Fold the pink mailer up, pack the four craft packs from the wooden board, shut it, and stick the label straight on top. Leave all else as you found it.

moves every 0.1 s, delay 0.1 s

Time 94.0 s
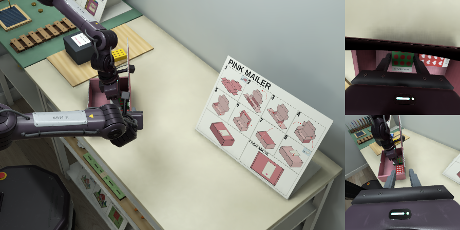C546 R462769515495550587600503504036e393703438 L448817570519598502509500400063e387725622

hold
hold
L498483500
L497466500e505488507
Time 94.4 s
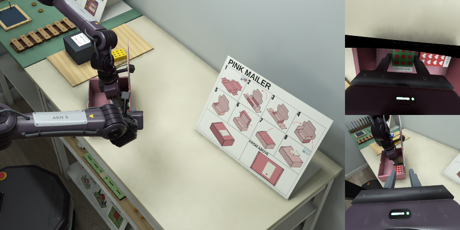C546 R462769515495550587600503504036e393703438 L448817570519598502509501400063e387725622

L495455503e506484511
L491454508500500502500
L487466523499500504500e500483520
L484481539499499507500e497476528
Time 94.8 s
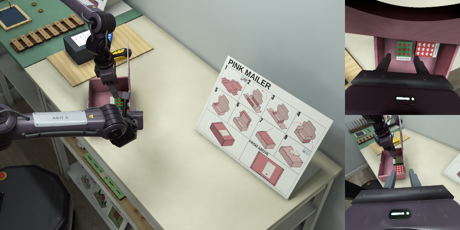C546 R462769515495550587600503504036e393703438 L446800571519598502509500400063e388719628

L483492550499496508500e495471531
L485497552499493507503e490476529
L487498549500488504500e486487525
L490497545500484502500e484493522
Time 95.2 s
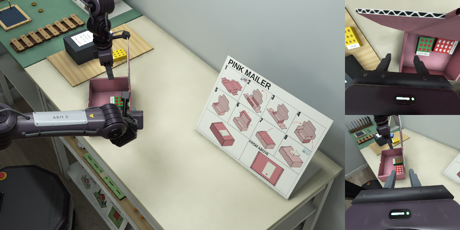C546 R462769515495550587600503504036e393703438 L439795593508600501517500401063e384708642

L492496541500483501500
L493496538500482501500
L493496537500482500500
L493496537500482500500
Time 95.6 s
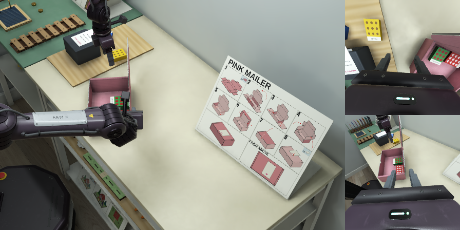C546 R462769515495550587600503504036e393703438 L436794609506600503539500408066e376706651

L493496537500482500500
L493496537500482500503
L493496537500482500500
L493496536500482500504
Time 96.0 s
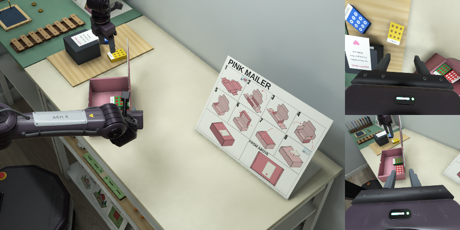C546 R462769515495550587600503504036e393703438 L434792625506600504563500422066e368704658

L493496536500482500500
L493496536500482500505
L493495536500482500500e492493506
L493496536500482500500e494492505
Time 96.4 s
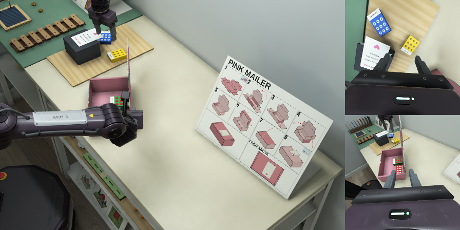C546 R462769515495550587600503504036e393703438 L431791643504600505584500445071e362702662

L493496536501483500500
L493495536501482500500
L493495536500482500500
L493496536500482500503
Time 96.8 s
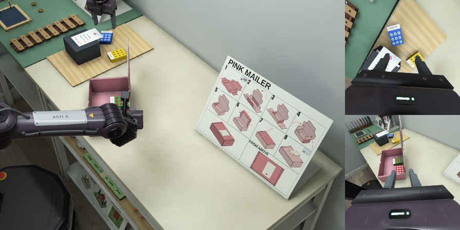C546 R462769515495550587600503504036e393703438 L428789660502600507596500470071e357699665

L493500535500482500500e496504500
L493505534500483500500e499513497
L494517525500488500500
L496529514501493500500
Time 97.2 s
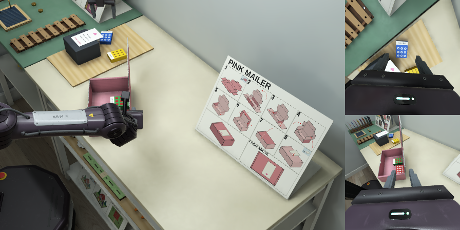C546 R462769515495550587600503504036e393703438 L426790673500600506600500494074e355700666

L499533505501497499500
L499531500
L499519499
hold
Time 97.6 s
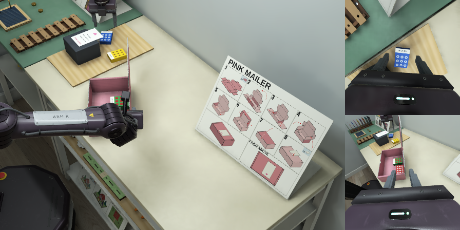C546 R462769515495550587600503504036e393703438 L425805677500600507600500500074e357706663

hold
hold
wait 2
L499499498
L499499497
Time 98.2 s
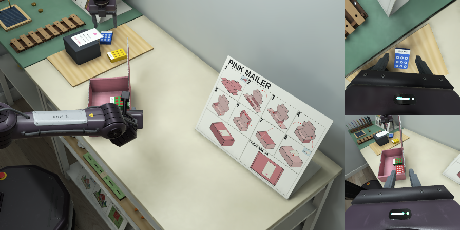C546 R462769515495550587600503504036e393703438 L425805677500600507600500500074e357707663

hold
hold
hold
L499508497
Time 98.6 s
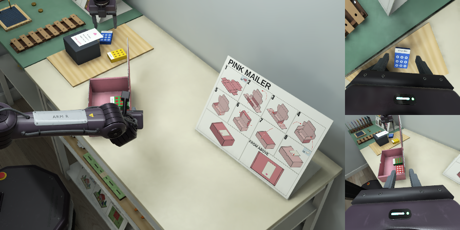C546 R462769515495550587600503504036e393703438 L425805677500600507600500500074e357707663

L499517494500501500500
L500519493
L500515494500501500500
L499513494
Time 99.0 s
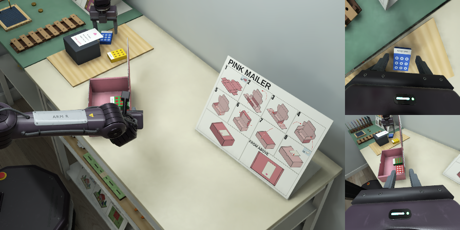C546 R462769515495550587600503504036e393703438 L426812675500600507600500499074e359710661

L498511494
L498506496
hold
hold
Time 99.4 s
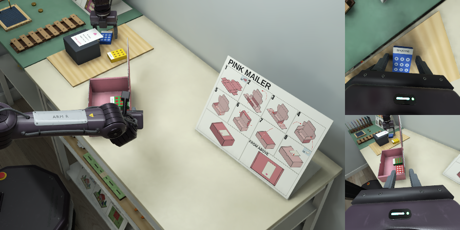C546 R462769515495550587600503504036e393703438 L425816673500600507600500498074e360712659

L499499499500500500461
hold
hold
hold
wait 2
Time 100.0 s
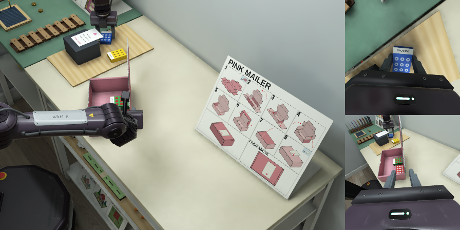C546 R462769515495550587600503504036e393703438 L425816673500600507600500498050e360712659

hold
hold
L499484504
L499468509
L499455509
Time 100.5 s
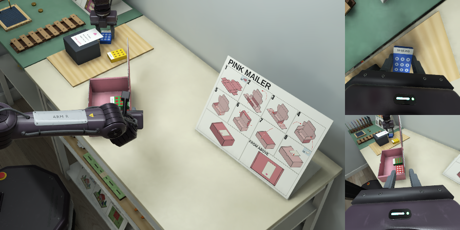C546 R462769515495550587600503504036e393703438 L425814674500600507600500498048e359711660

L499450503500501500500
L502452492500505500500e499482507
L504462480500511501500e502486503
L507479469500515501500
